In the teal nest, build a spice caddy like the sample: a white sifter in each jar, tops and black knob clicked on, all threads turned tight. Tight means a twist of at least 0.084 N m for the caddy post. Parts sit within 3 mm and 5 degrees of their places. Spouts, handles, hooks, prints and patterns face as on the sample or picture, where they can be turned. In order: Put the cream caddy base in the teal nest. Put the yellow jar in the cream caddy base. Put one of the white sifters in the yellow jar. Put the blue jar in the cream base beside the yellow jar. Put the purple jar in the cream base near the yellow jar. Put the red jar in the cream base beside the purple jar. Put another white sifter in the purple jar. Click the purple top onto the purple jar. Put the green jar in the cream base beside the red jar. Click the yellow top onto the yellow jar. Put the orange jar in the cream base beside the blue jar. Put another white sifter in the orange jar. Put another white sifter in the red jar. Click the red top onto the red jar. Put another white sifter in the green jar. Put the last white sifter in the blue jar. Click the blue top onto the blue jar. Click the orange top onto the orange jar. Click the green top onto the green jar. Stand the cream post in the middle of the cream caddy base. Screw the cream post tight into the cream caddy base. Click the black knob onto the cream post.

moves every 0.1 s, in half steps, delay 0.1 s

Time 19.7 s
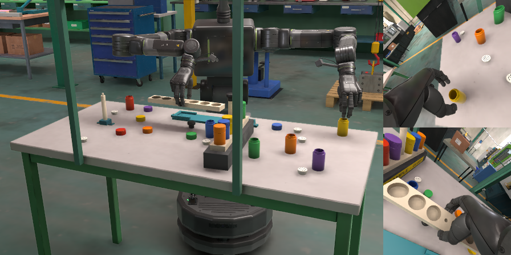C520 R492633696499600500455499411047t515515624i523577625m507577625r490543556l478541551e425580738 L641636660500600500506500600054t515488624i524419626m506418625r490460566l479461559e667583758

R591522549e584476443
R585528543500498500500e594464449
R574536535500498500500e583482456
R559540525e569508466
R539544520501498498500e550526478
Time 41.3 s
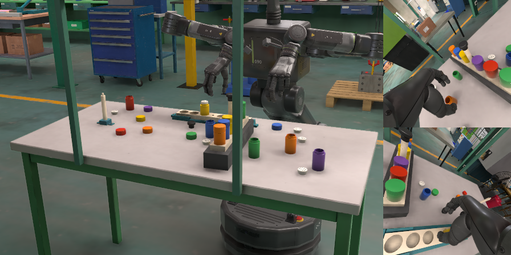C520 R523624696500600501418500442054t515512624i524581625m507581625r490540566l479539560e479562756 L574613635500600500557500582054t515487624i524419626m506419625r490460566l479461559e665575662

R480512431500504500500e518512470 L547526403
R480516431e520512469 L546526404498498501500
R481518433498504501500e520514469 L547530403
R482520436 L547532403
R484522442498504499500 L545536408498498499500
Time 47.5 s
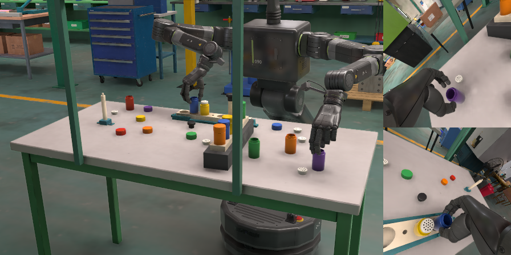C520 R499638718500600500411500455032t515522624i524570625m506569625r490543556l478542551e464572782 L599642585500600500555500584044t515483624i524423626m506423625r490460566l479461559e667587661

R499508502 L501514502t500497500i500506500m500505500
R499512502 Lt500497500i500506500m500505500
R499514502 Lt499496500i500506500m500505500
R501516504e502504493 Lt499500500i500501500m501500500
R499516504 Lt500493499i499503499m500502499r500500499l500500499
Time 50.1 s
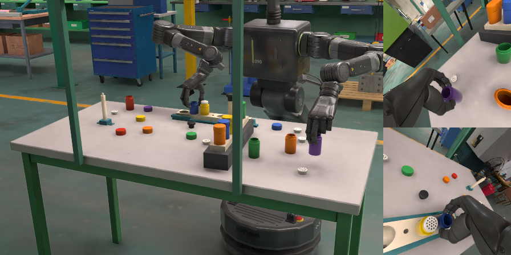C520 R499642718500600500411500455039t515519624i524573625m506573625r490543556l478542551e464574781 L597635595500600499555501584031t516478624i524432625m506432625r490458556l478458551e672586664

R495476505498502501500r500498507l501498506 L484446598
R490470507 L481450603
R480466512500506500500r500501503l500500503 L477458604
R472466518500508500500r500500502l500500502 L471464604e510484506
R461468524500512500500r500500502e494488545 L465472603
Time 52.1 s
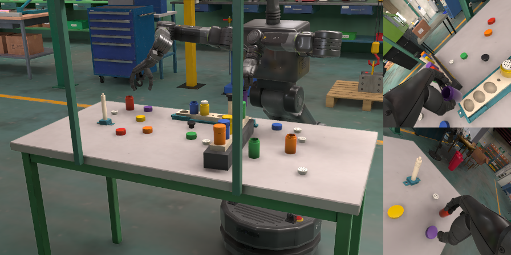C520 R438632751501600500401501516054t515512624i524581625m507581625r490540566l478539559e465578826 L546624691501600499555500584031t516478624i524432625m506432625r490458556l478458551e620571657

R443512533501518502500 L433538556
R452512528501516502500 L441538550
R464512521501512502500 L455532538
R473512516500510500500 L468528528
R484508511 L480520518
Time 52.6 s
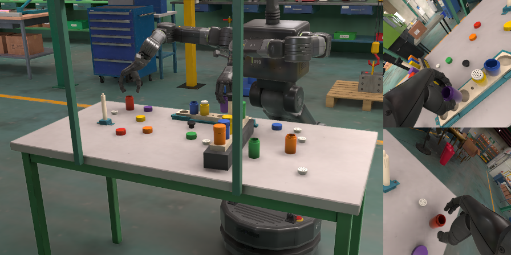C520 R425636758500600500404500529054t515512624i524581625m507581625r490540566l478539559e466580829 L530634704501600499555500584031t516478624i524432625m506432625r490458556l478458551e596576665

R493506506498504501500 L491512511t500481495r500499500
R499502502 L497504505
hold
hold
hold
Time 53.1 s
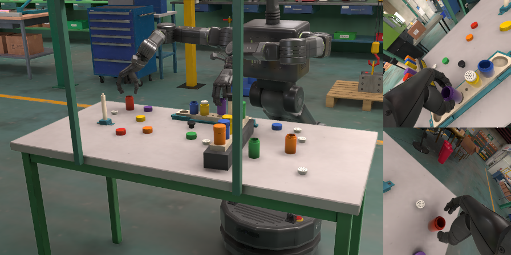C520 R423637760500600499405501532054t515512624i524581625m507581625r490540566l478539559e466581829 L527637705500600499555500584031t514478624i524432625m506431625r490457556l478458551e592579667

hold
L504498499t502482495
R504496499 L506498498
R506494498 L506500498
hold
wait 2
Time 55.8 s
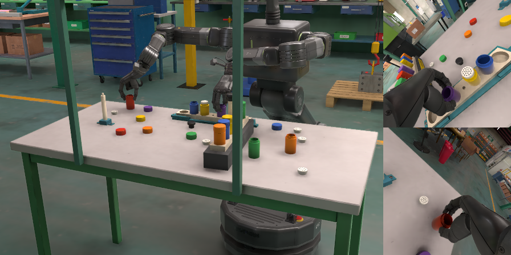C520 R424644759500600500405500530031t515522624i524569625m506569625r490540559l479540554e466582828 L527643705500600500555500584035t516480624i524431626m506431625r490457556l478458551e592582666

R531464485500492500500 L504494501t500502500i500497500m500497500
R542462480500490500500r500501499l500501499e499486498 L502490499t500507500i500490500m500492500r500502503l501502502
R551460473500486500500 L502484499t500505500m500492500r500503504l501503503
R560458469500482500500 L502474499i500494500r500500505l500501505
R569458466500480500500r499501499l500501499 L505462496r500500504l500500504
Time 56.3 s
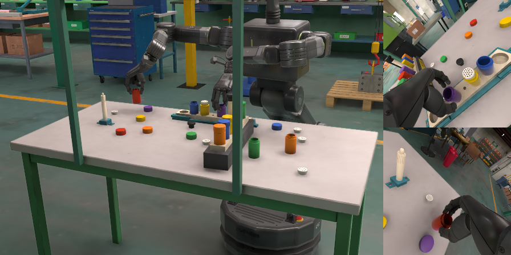C520 R432637755500600500403500523031t515522624i524569625m506569625r490541557l478540552e466580828 L527641705500600500555500584049t516485624i524422626m506422625r490459559l479460553e592581667

R575460462500480500500 L507446490m501499500l500500502
R578464459500480500500 L510438478t499500500r500500502l501500502
R582468458500478500500 L517436466r500500502
R584470458500476500500 L526440451r500500502l501500502
R584472458502476499500e495468460 L531448435r500500502l500500502e571470472
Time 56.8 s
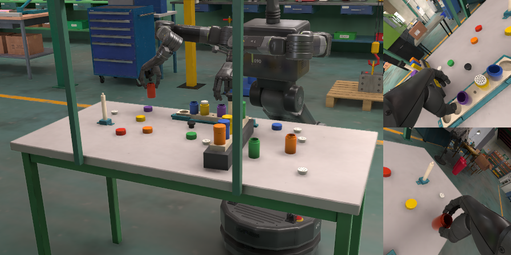C520 R453627744499600500400499503031t515522624i524569625m506569625r490542556l478541551e464577822 L530627700500600500555500584051t515486624i524420626m507420625r490459564l479461558e598575664

R586472457500476500500e496462455 L537460419
R584472458500478500500 L543470409r500501501
R584474458499478498500 L545476402r500501501
R584478458499476498500 L546484400
R586478457500476500500e502470435 L546488398
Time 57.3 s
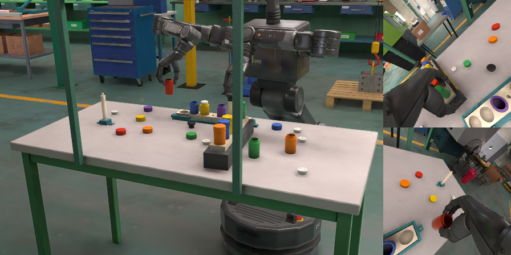C520 R474621733500600500402500482031t515522624i524569625m506569625r490542556l478541551e463569810 L540619678500600500555500584051t515486624i524420626m507420625r490460566l478461560e619571658

R584478458500476500500e508466431 L546490400
R584476458500476500500e511464430 L546492400
R586476457499476498500t500518496r500501500e517466427 L548494397
R586478457499478498500 L548498397
R586482457500476500500 L548500397e566510506
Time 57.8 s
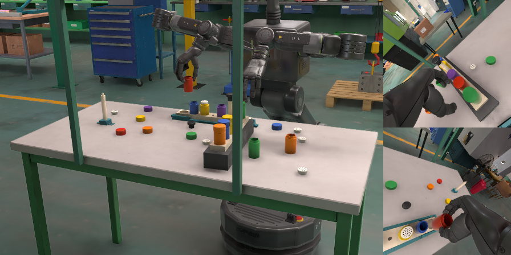C520 R493616724499600500407499464031t515522624i524569625m506569625r490542556l478541551e465561792 L550617654500600500555500584051t515486624i524420626m507420625r490460566l478461560e641574656

R584482458500476500500 L546498398
R584484458500476500500 L544498398
R582486458499478498500 L544500400
R582490458499478498500e537478431 L545506402
R578494461499478498500 L544512405
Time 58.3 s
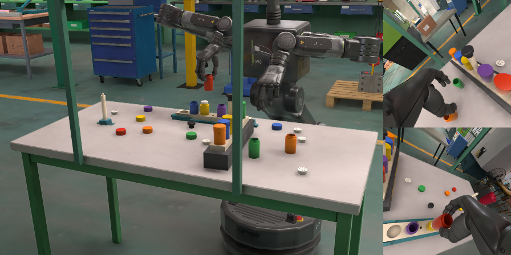C520 R517612711500600500417500444031t514522624i524568625m506569625r490543556l478541551e473555773 L563618625500600501555499584051t515486624i524420626m507420625r490460566l478461560e654577658

R575500464500478500500 L542520407
R567510466500480500500 L541530409
R556524472500482500500 L539540410e502516499
R544538479499486498500 L536550415e498516499
R534548486498490499500 L535554419
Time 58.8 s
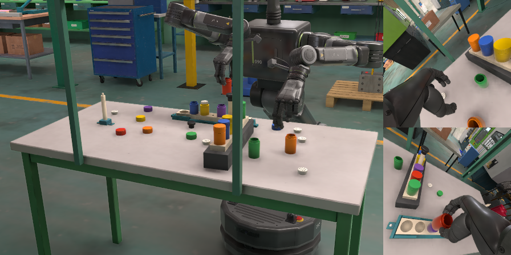C520 R534615702499600501428500430031t514522624i524568625m506569625r490543556l478541551e482553757 L574626601500600501555499584051t515486624i524420626m507420625r490460566l478461560e657582658

R524556491498494501500 L535560424
R517558495500496500500e510526470 L532560429
R510558497 L528560436
R502552501499498498500 L523554448
R501546502 L516544462
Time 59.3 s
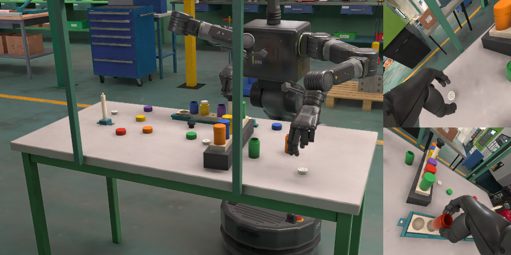C520 R539630700500600501431500427031t514522624i524568625m506569625r490543556l478541551e486560748 L583642582500600501555499584051t515486624i524420626m507420625r490460566l478461560e653588657

R499536504 L512532476
R501524504 L507520488
R501512502 L505510495
hold
Rt502518496i498491498
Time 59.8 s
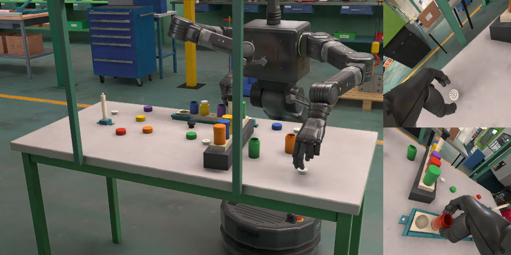C520 R540637700500600500432500427031t514522624i524568625m506569625r490543556l478541551e486565746 L585649577500600500555500584051t515486624i524420626m507420625r490460566l478461560e649593656

hold
hold
hold
hold
R497498505 L497496505
R495500505
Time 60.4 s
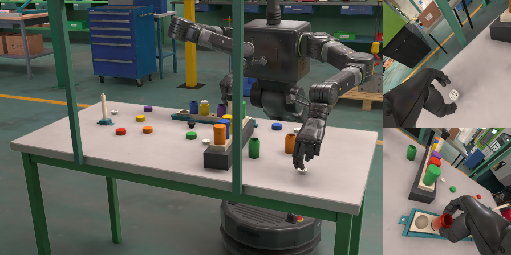C520 R539637700500600500432500427031t515522624i523568625m506569625r490543556l478541551e486566746 L585649577500600500555500584051t515486624i524420626m507420625r490460566l478461560e649593656

L497496505
hold
hold
hold
R501498502 L501506502t500495500i500506500m500505500
R501500502 L501518502
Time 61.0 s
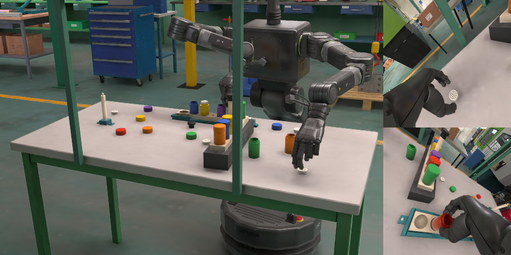C520 R539637700500600500432500427031t515522624i523568625m506569625r490543556l478541551e485566746 L585649577500600500555500584051t515486624i524420626m507420625r490460566l478461560e649593656

R500504500 L501526502t500495500i500506500m500505500
R500506500 L499526502t500496500i500507500m500505500
R501508502 L499518502t500496500i500507500m500505500
R501508504 L499510504t500496500i500507500m500505500
R499512504499500502500 Lt500496500i499507499m500505500
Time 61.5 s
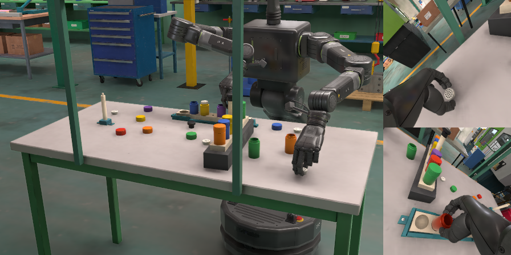C520 R539639700500600500432500427031t515522624i523568625m506569625r490543556l478541551e486567745 L584655577500600500555500584033t515479624i524432626m507429625r490460566l478461560e648595656

R499514502 L501498504t500496500i499507499m500505500
R499516502e503502495 Lt500495500i500506500m500505500
R501514502 Lt500501500i500501500m500505500
R501508502 Li500499500m500502500
Lt501490498i499505499m500502499r500500499l501500499
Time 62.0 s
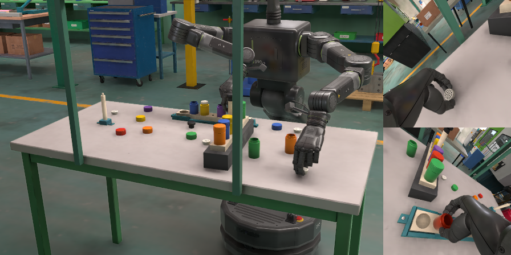C520 R539643700499600500432499427031t515522624i523568625m506569625r490543556l478541551e487568744 L585655577500600500555500584027t515478625i524437626m507436626r490460566l478461560e648595657

Lt502482496i499508498m499504498r500500497l501500497
Lm499505498
Li499509497m500506497r500500497l501500497
Rt501509498i499495499m500495499 L499494502t501486497r500500497
R499496504t500501500i500499500m500499500 L499486504m500506498l500500498
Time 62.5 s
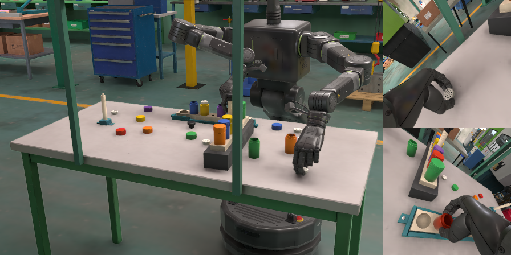C520 R539643700499600500432499427031t515522624i523568625m506569625r490543556l478541551e487568744 L585656577500600500555500584024t515475624i524437626m506435625r490460563l479461556e648595657

Rt500499500i500501500m500501500 L496474509r500500497l500500498
Rt500499500i500502500m500502500 L495462518
R501496502t500499500i500502500m500502500 L488448530r500499497l500499498e519472501
R501494502t500498500i500503500m500503500 L485438542e523466502
R501490502t500493500i500508500m500509500r500499502l500500502 L477428552e521466502
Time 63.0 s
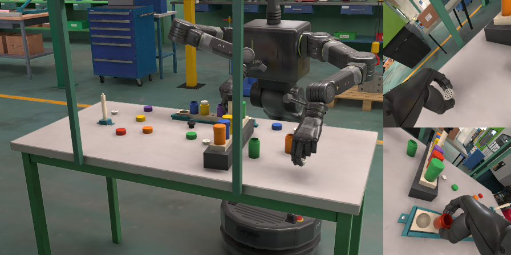C520 R539643700499600500432499427037t514520624i524571625m506571626r490543556l478541551e487568744 L583647581500600500555500584024t515475624i525438626m506436625r490460558l479460553e651592657

R499486502t501492500i500510500m500510500r500498506l500499503 L472424564t502483496m500507498r500499498l500499498e519468503
R497478503r500500505l501498506 L469422573t502481495i498510497m500507497e520470505
R491470507500502500500r500499503 L470426577t502479495i498511497m499508497r500499499l500499499e516470506
R483462513500506500500r500500502l500500503 L465428581r499498499
R471460521499512498500r500500502l500500502 L463432583
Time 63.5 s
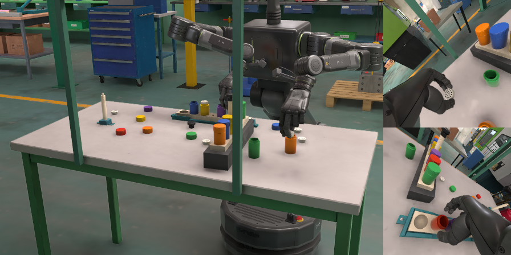C520 R538638700499600500431499428055t515512624i524581625m506582626r490541562l479539557e486566746 L576629598500600500555500584023t515475625i525438626m506436625r490458556l478458551e657584658

R458462527499516498500r500500502 L462444588t502480494i497511496
R443466533500522500500r500500502 L463452589
R432474540500526500500r500500502l501500501 L462464592
R424482547500528500500 L459476597e482480497
R415490551500532500500r500499501e462496571 L456486602
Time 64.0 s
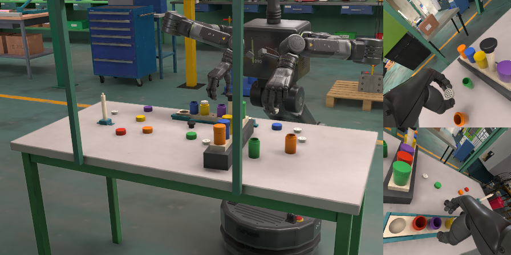C520 R525630708500600500419500441055t515511624i524581625m506582626r490541565l479539559e479561757 L566617620500600500554500584023t515475624i523437626m506436625r490457556l478458551e657579658

R411496554501534502500r500499501 L455492604
R409500555501534502500 L455496604
R409506555500534500500 L455500606
R409508553500534500500 L457498604
R409508553500534500500e476518584 L457498604
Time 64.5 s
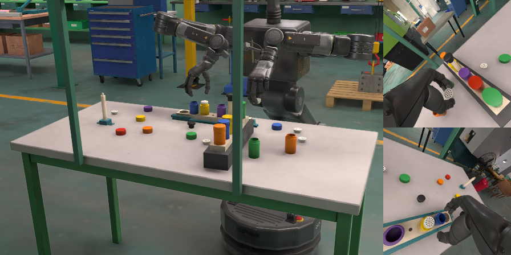C520 R502630721500600500406500467055t515511624i524581625m506582626r490540566l479539559e468563777 L554616646500600500555500584023t515475624i523437626m506436625r490457556l478458551e648575657

R411510554501534502500e480516583 L457500604e429484497
R411510554501534502500e485518579 L457500604e421478501
R411512552500534500500e491520577 L457502604
R411514552500534500500 L457506604t501483495m501507497
R415518551501534502500 L458510601t501481495m500508497
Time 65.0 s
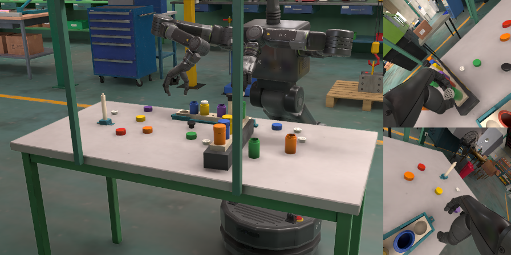C520 R478633734500600500400500497055t515511624i524581625m506582626r490540566l479539559e463568798 L543617672500600500555500584023t515475624i523437626m506436625r490457556l478458551e630571656

R415520551501534502500 L458514601m500508497
R419522550501532502500 L461518596t501482495m500507497
R420526548500530500500 L464524591t502480494m500508497e407498532
R429530543500528500500e504516536 L468532580t502482495m500507497
R438530536501524502500 L475538565t502480495m500508497
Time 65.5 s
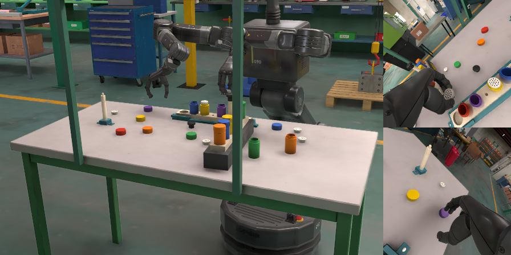C520 R456640746501600500403501525055t515511624i524581625m506582626r490540566l479539559e463575814 L532622696500600500555500584023t514475624i523438626m506436625r490457556l478458551e605570662

R452528528499520502500 L484542548t502483496i499510497m500507498
R463526523501516502500 L492542529t502486497i499509497m500506498
R475520515501510502500 L496534516
R486512510500506500500 L498524507
R495506505 L501514502
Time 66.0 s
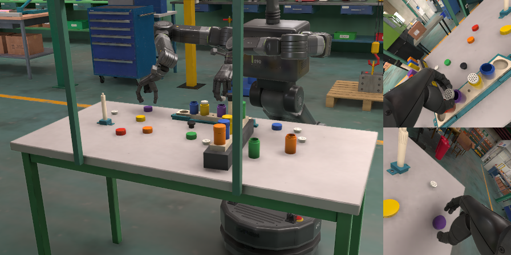C520 R445647752500600500408500538055t515511624i524581625m506582626r490540566l479539559e463578818 L528632705500600500555500584024t514475625i524438626m507436625r490457556l478458551e593574667

L502506501
hold
hold
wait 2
L504496499
R504496499 L505498496
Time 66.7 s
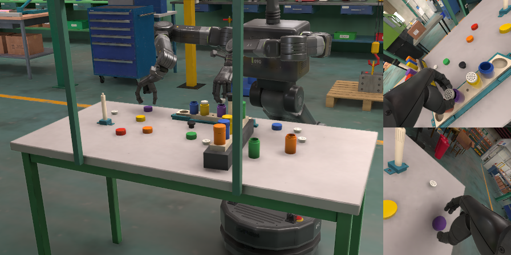C520 R445648752500600500408500539055t515511624i524581625m506582626r490540566l479539559e463579819 L527634706500600500555500584024t514476625i524438626m507436625r490457556l478458551e593576667

R506496498
hold
hold
hold
R502510499t500505500i500495500m500494500 L501500502t503482495i498509497m499507497
R502524501 L499504502t504477493i498512496m499509496
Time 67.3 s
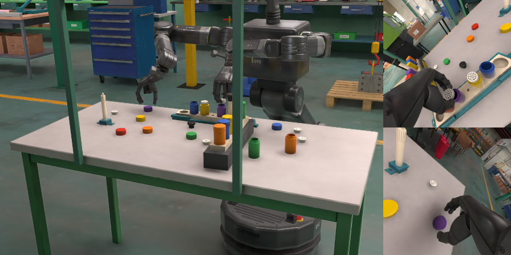C520 R445648752500600500408500539055t515511624i524581625m506582626r490540566l479539559e463579818 L528634705500600500555500584024t514476625i524438626m507436625r490457556l478458551e593576666

R501532502t500505500i500495500m500494500 L498508501t504476493m499510496
R501532502t500504500i500495500m500494500 L500510500
R502522499t500504500i500495500m500494500 L502510501i497513495
R504512499t500504500i500495500m500494500 L502508501t502477493
Rt500504500i500495500m500494500 L502508501
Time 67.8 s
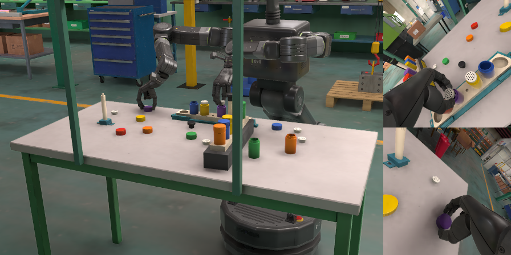C520 R445655752500600500408500539040t515518624i524573625m506572626r490540566l479539559e463581817 L527636705500600500555500584023t515475624i524438626m506436625r490457556l478458551e593577667

Rt499500500i500495500m500499500 L502510499
Ri500495500m500500499 L502514501t503475492
Rt500503500i500499500m500497499 L504516501t503472491i498515495m500511496
Rt501516497i499495498m500492497r500500499l500500499 L504518499t503469489i498517494m500512495
Rt503525494i499491497m500488496r500500497l500500497 L504518499t503468489m500513495
